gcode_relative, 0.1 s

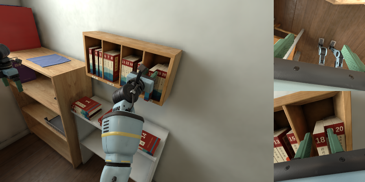R 681 -511 453, 98 -14 11, -15 -99 0, 36. L 505 249 222, 0 0 -100, 0 -100 0, 110. Base. Camera 128 -628 685, 82 25 -52, 36 -93 12

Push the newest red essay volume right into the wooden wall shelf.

T1 G91 G1 X-5.3 Y6.9 Z-10.6 A0.3 B1.9 C0.0 S36.4
